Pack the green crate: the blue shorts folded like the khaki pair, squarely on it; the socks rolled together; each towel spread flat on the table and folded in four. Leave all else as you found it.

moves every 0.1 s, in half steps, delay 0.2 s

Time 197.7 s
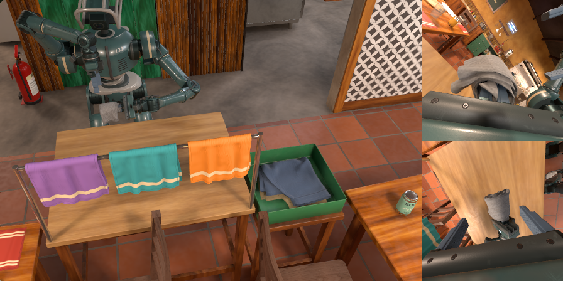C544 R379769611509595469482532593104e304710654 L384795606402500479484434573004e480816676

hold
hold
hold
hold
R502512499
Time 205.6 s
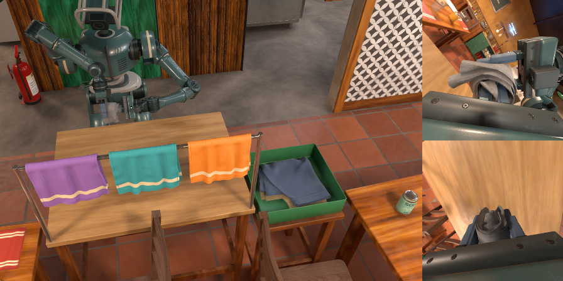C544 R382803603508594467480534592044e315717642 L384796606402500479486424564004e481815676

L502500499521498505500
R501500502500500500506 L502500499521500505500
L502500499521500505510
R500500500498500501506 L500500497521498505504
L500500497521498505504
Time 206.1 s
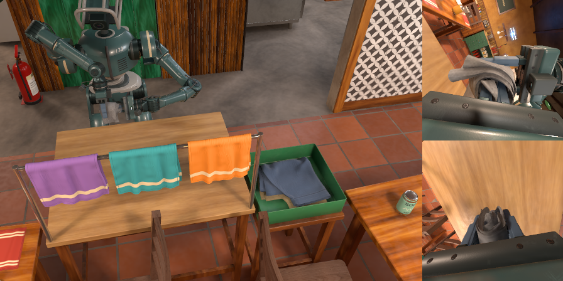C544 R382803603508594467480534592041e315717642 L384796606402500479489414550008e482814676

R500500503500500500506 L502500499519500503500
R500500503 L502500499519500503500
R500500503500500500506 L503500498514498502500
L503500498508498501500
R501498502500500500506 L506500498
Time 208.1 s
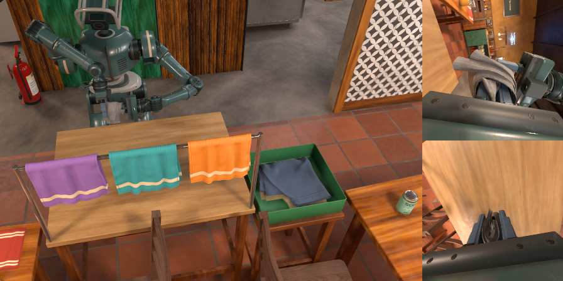C544 R382803603508594467480534592027e315716643 L387796607402500478492406533011e484812678

R501500502500498500506
hold
R501502502502500499506
hold
R501500502500500500506
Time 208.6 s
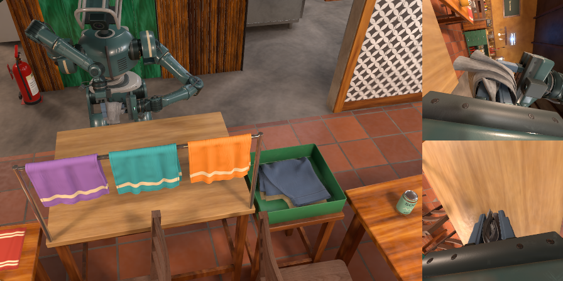C544 R382803603508594466480534592023e315716643 L387796607402500478492406533011e484812678

hold
R501500502500498500506
hold
R502500503500500500506
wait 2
R503500500502498499506
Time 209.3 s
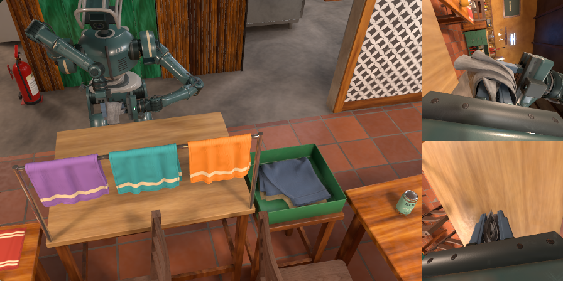C544 R382803603507594466480535592021e315716643 L387796607402500478492406533011e484812678

hold
hold
hold
R501500502500500500490
hold
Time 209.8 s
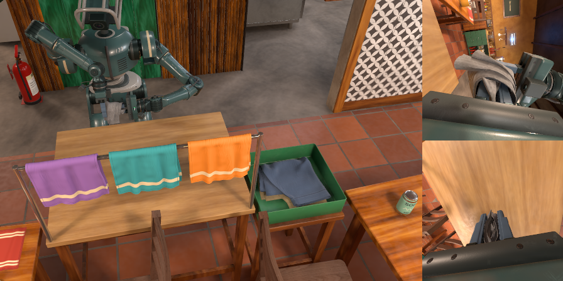C544 R382803603508594467480534592020e315717642 L387796607402500478492406533011e484812678

R503500500500500500492
R503500500500498500492
R503498500500498500494
R503498500499500498494
R503498500499500498494
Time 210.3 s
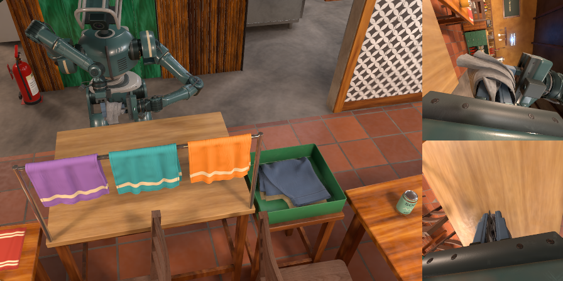C544 R382803603507594467480534592012e315717642 L388796606403500478492406534011e484812678

hold
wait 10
L497500502
L500500503504502502500
L502500503507502503500
L505500504511500502500
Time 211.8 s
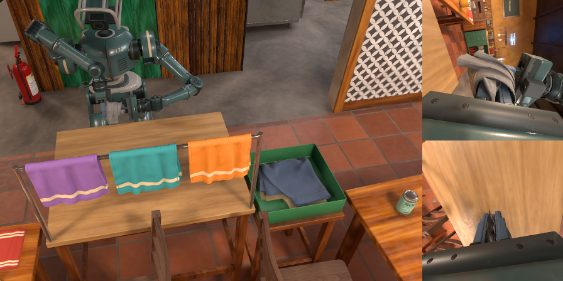C544 R382803603507594467480534592012e315716643 L388795607402500478493406533011e484812678

R503500500 L508502504514500502500
L509502503515502504500
L511500502515502504500
R499500498 L512500504514500502500
L512500504514500502500
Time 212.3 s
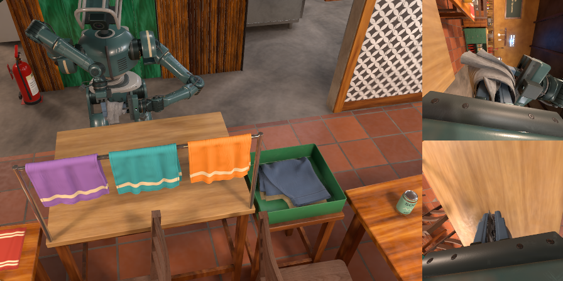C544 R383803603508594467480534592011e315716643 L389796607402499479496402522011e485811679

L511500502511500502500
L508500501508500501500
hold
hold
hold
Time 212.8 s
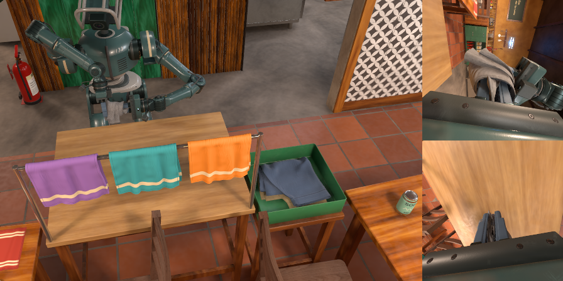C544 R383803603508594467480534592010e315716643 L391796608402500479497401513011e487810681

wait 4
L506500501
L508500501
L511502502503500500500
L514502502
L514500502
L514500502503500500500
L512500504
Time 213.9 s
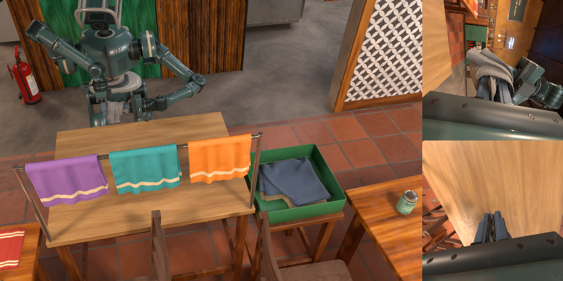C544 R382803603508594467480534592010e315716643 L394796608402500479497401512012e488810682

L512500504
L511500502503500500500
L511500502
L511500502
L512500504
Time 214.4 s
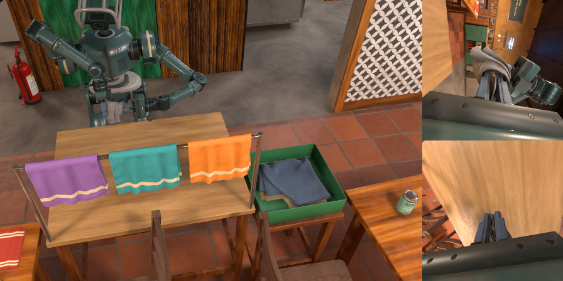C544 R382803603508594466480534592010e315716643 L397796609402500479498401510012e489809684

L512500504503500500500
L511500502
L511500502503500500500
L511502502
L511502502503500500500
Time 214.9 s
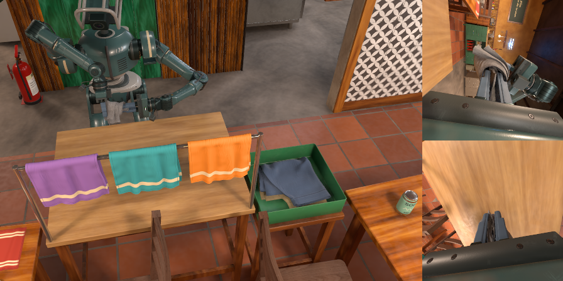C544 R382803603508594466480534592010e315716643 L400796610402500479498400508012e490809686

L511500502
L514500502500500500500
L514500502
L511500502497500500500
L511500502
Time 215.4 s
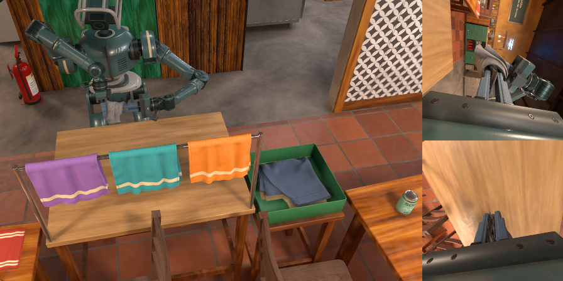C544 R382803603508594466480534592010e315716643 L403796611402500479498400507012e492808688

L511500502497500500500
L511500502
L511500502497500500500
L512500504
L512500504497500500500
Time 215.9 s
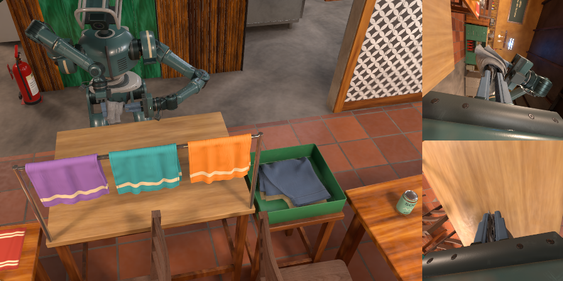C544 R382803603508594466480534592010e315716643 L406796611402500479498400509012e492808690

L511500502
L511500502497500500500
L511500502
L511500502
L513500501497500500500
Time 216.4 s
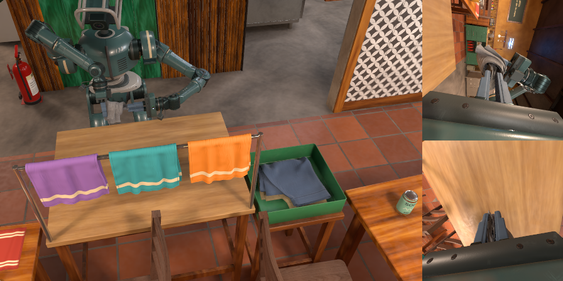C544 R382803603508594466480534592010e315716643 L409796612402500478498401512012e493808692

L514500502
L512500504
L511500502497500500500
L511500502
L511500502
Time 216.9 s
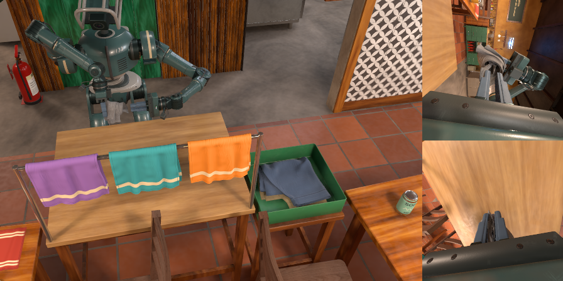C544 R382803603508594466480534592010e315716643 L412796613402500478497401513012e494807693

L512500504499500498500
L512500504497500500500
L511500502497500500500
L511500502
L511500502497500500500
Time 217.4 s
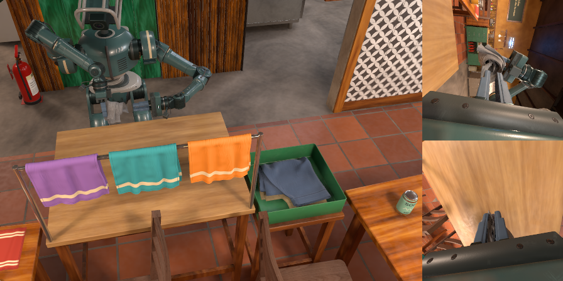C544 R382803603508594466480534592010e315716643 L415796613402500478497401515012e495807695

L511500502
L508500501
hold
hold
hold
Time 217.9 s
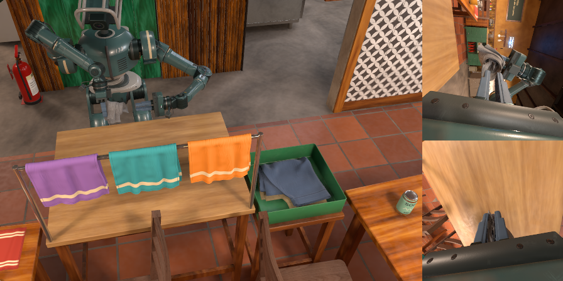C544 R382803603508594466480534592010e315716643 L418796614402500478497401517012e495807696

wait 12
B500503500
B499507500
B499512499
B498517499
B498521499
B497525499
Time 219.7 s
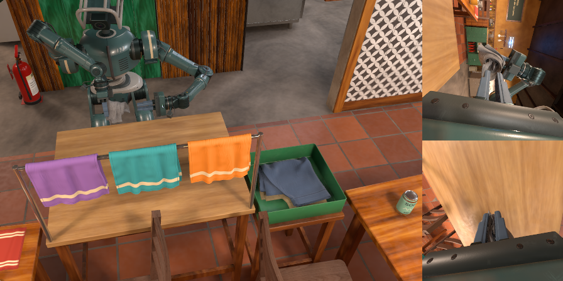C544 R385803604508594466480534592010e319716644 L421796615402500479497401517012e499807697

B497528499
B497531499
B497533499
B497535499
B496537499
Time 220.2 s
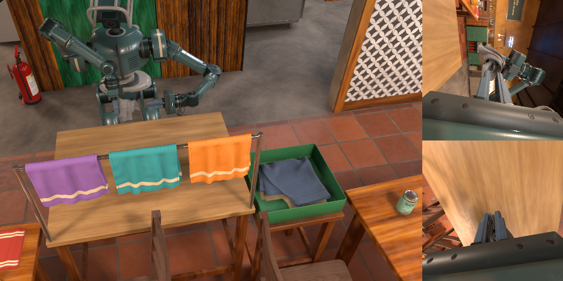C544 R398803609508594466480534592010e333716649 L434796619402500479497401517012e513807702

B496539498
B496540498
B496540498
B496539499
B496538499
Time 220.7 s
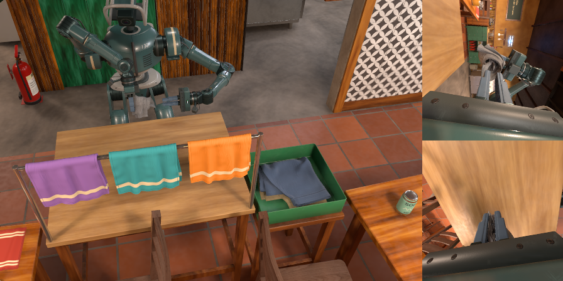C544 R417803615507594466481534592010e352716656 L452796625402500479497401517012e532807708

B497536499
B497535499
B497533499
B497530499
B497527499
